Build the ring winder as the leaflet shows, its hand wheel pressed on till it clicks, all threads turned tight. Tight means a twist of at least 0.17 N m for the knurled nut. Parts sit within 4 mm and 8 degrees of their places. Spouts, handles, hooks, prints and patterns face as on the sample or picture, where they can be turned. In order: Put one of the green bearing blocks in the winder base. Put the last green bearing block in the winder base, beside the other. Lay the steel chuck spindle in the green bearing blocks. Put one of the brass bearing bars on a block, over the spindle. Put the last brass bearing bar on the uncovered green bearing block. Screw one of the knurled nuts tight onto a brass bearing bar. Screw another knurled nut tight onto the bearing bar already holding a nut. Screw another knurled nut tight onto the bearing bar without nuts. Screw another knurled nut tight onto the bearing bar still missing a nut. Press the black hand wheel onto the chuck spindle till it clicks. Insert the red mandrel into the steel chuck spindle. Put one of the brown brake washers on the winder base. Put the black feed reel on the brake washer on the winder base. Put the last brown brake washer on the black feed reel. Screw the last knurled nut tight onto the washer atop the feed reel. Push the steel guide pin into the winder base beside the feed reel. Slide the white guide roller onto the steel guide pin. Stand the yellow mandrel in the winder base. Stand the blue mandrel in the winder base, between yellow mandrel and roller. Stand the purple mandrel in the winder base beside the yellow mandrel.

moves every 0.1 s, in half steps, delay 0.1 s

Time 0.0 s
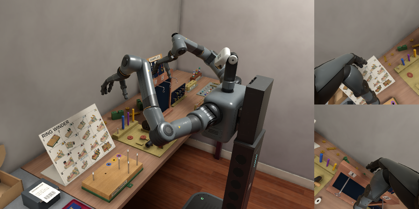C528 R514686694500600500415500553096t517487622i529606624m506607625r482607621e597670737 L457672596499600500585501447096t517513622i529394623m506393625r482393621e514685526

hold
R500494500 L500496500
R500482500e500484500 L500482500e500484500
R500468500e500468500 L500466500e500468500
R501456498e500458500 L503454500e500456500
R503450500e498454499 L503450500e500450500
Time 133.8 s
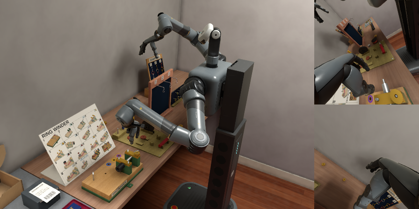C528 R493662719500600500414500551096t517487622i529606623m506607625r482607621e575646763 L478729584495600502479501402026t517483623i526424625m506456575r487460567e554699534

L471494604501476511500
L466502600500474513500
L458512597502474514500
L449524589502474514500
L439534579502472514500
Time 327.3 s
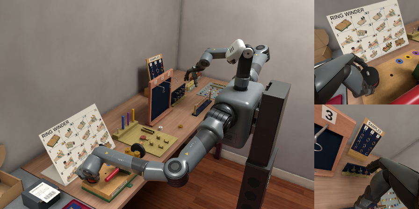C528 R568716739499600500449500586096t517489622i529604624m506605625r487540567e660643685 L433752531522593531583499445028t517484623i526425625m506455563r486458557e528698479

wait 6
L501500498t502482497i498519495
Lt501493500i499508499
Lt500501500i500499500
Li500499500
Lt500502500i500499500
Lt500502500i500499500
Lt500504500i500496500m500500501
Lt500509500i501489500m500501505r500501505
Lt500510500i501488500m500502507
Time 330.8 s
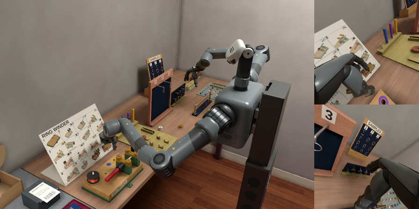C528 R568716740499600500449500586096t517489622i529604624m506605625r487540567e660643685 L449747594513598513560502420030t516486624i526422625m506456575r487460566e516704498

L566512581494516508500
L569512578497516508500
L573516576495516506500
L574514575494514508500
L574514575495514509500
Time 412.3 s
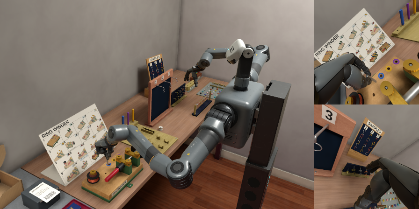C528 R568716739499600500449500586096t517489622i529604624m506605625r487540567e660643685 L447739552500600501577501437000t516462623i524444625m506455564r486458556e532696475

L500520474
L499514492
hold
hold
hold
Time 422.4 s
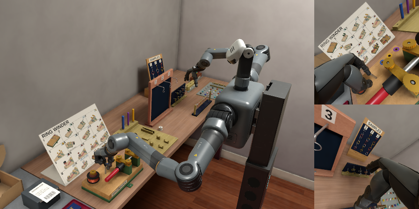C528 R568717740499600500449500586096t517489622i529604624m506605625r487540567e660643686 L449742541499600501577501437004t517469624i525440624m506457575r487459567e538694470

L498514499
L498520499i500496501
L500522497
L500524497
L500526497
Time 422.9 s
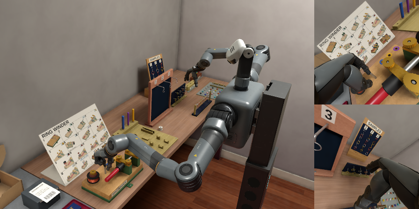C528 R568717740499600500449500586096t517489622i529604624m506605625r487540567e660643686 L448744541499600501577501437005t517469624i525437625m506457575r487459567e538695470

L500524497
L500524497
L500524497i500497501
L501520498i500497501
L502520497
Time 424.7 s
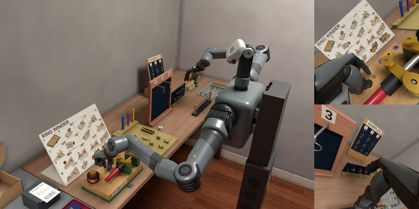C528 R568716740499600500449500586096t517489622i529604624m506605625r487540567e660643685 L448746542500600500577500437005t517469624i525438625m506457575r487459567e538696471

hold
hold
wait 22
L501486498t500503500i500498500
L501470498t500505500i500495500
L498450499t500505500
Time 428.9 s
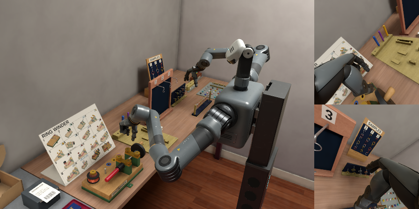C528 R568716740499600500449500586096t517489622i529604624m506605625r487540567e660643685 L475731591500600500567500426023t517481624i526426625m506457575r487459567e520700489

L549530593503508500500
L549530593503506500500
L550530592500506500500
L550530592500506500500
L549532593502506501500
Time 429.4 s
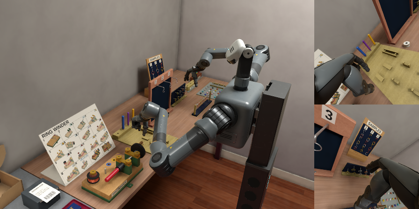C528 R568716740499600500449500586096t517489622i529604624m506605625r487540567e660643685 L488740617500600500563499422023t517481624i526426625m506457575r487459567e515711510

L548532592502506501500
L549530591501506498500
L550530592501506498500
L550532592502506501500e509506583
L549530591502506501500
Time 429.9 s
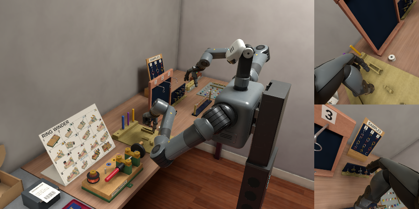C528 R568716740499600500449500586096t517489622i529604624m506605625r487540567e660643685 L502749643501600500558499418023t517481624i526426625m506457575r487459567e516717534

L545528585500506500500
L540526576501504498500
L528518555503504500500
L518510532
L507504513
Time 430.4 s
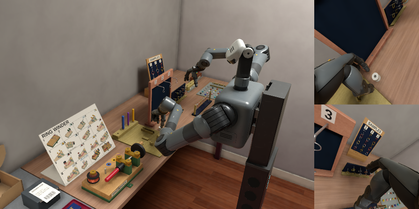C528 R568717740499600500449500586096t517489622i529604624m506605625r487540567e660643685 L514756665500600499554499416023t517481624i526426625m506457575r487459567e521717554

hold
L498500499
hold
hold
hold
hold
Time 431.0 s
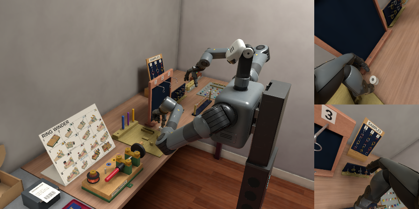C528 R568717740499600500449500586096t517489622i529604624m506605625r487540567e660643685 L515757666500600500554500416023t517481624i526426625m506457575r487459567e522717555

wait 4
L500510500
L500520500
L500526500
L500528500
L501526498
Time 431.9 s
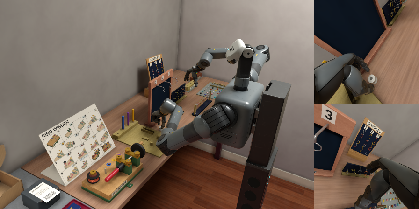C528 R568717740499600500449500586096t517489622i529604624m506605625r487540567e660643685 L514760666500600500554500416023t517481624i526426625m506457575r487459567e523718555

L501520498
L500510500
hold
L500500500
Lt500497500i500502500
Lt500494500i499504500
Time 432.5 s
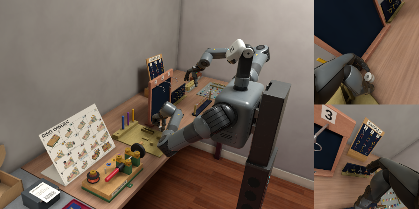C528 R568717740499600500449500586096t517489622i529604624m506605625r487540567e660643686 L515765666500600500554500416023t517481624i526426625m506457575r487459567e524719555

hold
Lt500495500i499504500
Lt500496500i499504500
Lt500496500i500504500
Lt500496500i500504500
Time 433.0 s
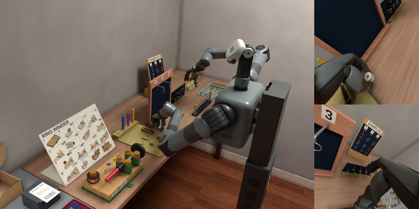C528 R568717740499600500449500586096t517489622i529604624m506605625r487540567e660643686 L515765666500600500554500416013t517474624i525433625m506457575r487459567e524719555

Lt500496500i500504500
Lt500499500i500501500
Lt501494498i500505498m500500499r500500499
Lt502488496i499511496m500500497r500500497
Lt502485495i499514495
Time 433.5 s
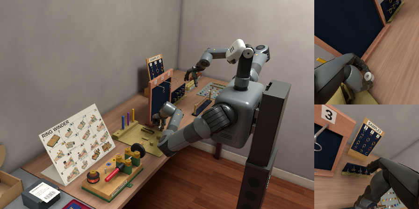C528 R568717740499600500449500586096t517489622i529604624m506605625r487540567e660643686 L515765666500600500554500416009t516471623i525435624m506457574r487459566e524719555

Lt502486496m500500497r500500497
Li499514496m500500497r500500497
Lm500500497r500500497
Lm500500497r500500497
hold
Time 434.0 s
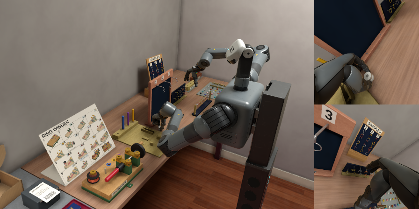C528 R568717740499600500449500586096t517489622i529604624m506605625r487540567e660643686 L515765666500600500554500416007t515470623i525436624m506457569r487459561e524719555

Lm500500497r500499497
hold
Lm500500497r500499498
hold
Lt504487496m500499498r500499499
hold
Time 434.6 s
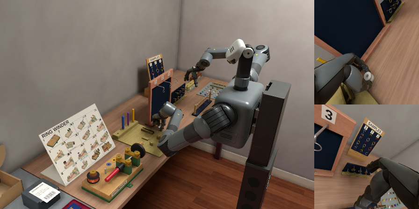C528 R568717740499600500449500586096t517489622i529604624m506605625r487540567e660643686 L515765666500600500554500416008t515470623i525436624m506456565r487458557e524719555

hold
hold
hold
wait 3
L500488500
L498472496
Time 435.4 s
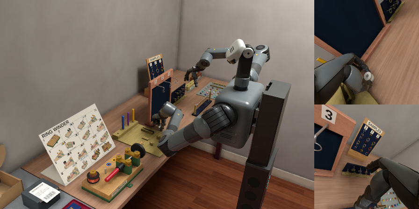C528 R568717740499600500449500586096t517489622i529604624m506605625r487540567e660643686 L515765666500600500554500416008t516470623i525436624m506456564r486457557e524719555

L487458477e477488480
L474454455
L461458432
L454466416
L450470408
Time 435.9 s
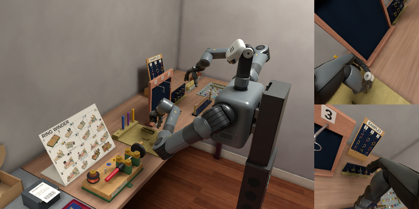C528 R568717740499600500449500586096t517489622i529604624m506605625r487540567e660643685 L508754655500600501554500416008t516470623i525436624m506456564r486457557e519718546

L448470407
L450472408e483480411
L451474409e486474413
L448472410
L448472410
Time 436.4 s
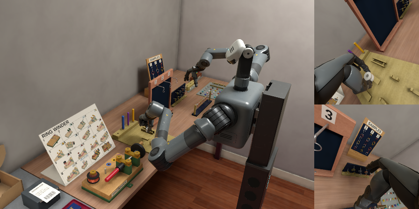C528 R568717740499600500449500586096t517489622i529604624m506605625r487540567e660643685 L494746630500600501554500416008t516470623i525436624m506456564r486457557e514714522

L448472410
L451472409
L451472409t505487497i499514495
L448472410500500500500
L448470410
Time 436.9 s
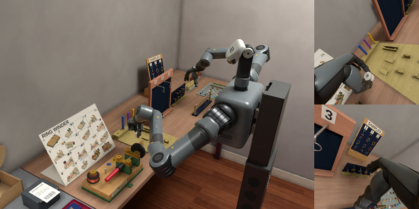C528 R568717740499600500449500586096t517489622i529604624m506605625r487540567e660643685 L480738605500600501554500416008t517470623i525436624m506456564r486457557e515704499

L450472411e518440433
L450472411
L448470410
L451472409
L450472408
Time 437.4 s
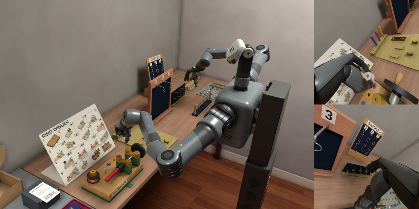C528 R568717740499600500449500586096t517489622i529604624m506605625r487540567e660643685 L466730580500600501554501416009t518471623i525436624m506456564r486457557e521688481

L450472408t502486496
L450474411
L448478410
L450490411
L460524424501500498500
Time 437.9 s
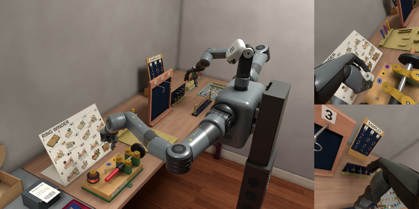C528 R568717740499600500449500586096t517489622i529604624m506605625r487540567e660643686 L452723554500600501554501416009t517471623i525436624m506456564r486457557e528675472

L468560443
L482582468
L495584491
L500564500
L502538501
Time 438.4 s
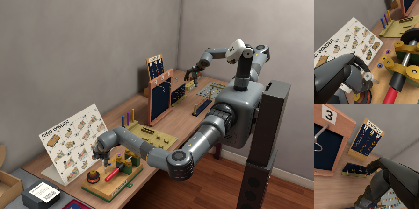C528 R568716739499600500449500586096t517489622i529604624m506605625r487540567e660643685 L446740544501600502553501415009t516471623i525436624m506456564r486457557e530682472

L503518500
hold
hold
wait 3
L502498501
hold
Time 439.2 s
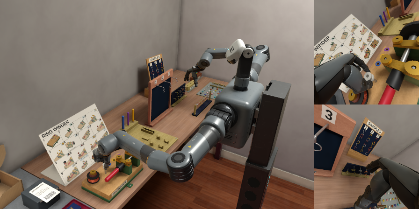C528 R568717740499600500449500586096t517489622i529604624m506605625r487540567e660643685 L446744544501600502554501416009t516471623i525436624m506456564r486457557e530685472

L500498500
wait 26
L500502500
L498506503
L496508505499500502500
L498510503
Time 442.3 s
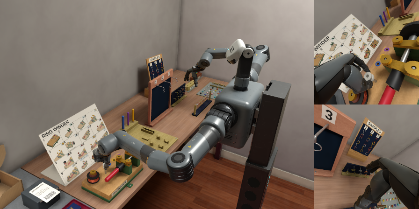C528 R568716740499600500449500586096t517489622i529604624m506605625r487540567e660643685 L446744544501600502554501416009t516471623i525436624m506456564r486457557e530685472

L499510502
L500510500
L501510498
L501512498
L500512500
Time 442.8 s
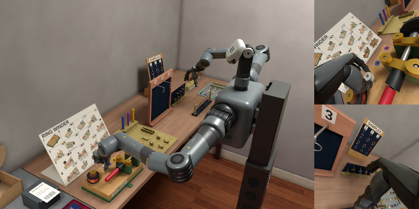C528 R568716740499600500449500586096t517489622i529604624m506605625r487540567e660643685 L446747545500600501554501416009t516471623i525436624m506456564r486457557e530687473

L499510502
L500510500
L500510500
L500512500
L500512500
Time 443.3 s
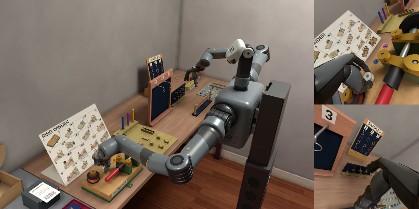C528 R568716740499600500449500586096t517489622i529604624m506605625r487540567e660643685 L446750545500600501554501416009t516471623i525436624m506456564r486457557e530688473

L500512500
L500510500
L500510500
L500510500
L500506500
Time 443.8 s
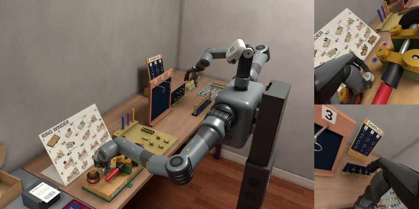C528 R568716739499600500449500586096t517489622i529604624m506605625r487540567e660643685 L446753545500600501553501416009t516471623i525436624m506456564r486457557e530690474

hold
L500500500
hold
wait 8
Lt503488497i499511497
Lt501495499i500505499
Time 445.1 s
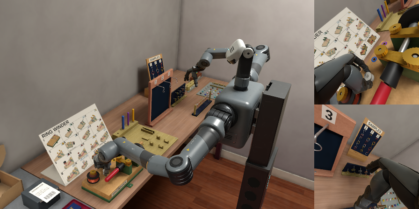C528 R568716740499600500449500586096t517489622i529604624m506605625r487540567e660643685 L446754545500600501554501416009t516471623i525436624m506456564r486457557e530690474

Lt500501500i500499500
hold
Lt500502500i500498500
Lt500502500i500498500
Lt500505500i500496500m500500501
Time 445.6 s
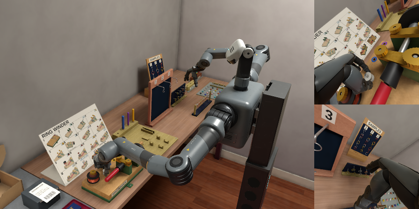C528 R568716740499600500449500586096t517489622i529604624m506605625r487540567e660643685 L446754545500600501554501416012t516473623i525434624m506456564r486457557e530690474

Lt501508500i501495500m500501505r500501504
Lt501508500m500501507r500501505
Lt501506500i500497500m500501507r500501505
Lt500501500m500500506r500501505
L500490500t500499500r500501505
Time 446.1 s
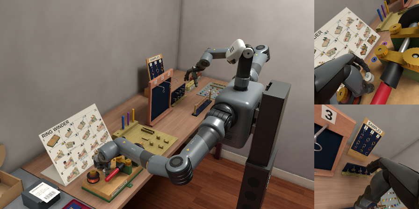C528 R568716740499600500449500586096t517489622i529604624m506605625r487540567e660643685 L446754545500600501553501416022t517481623i526429625m506457570r487459562e530690474

L500478500
L500460500500502500500
L502444504t500499500m500500501
L506440528499504504500t500495500i500504500
L510450559500508507500
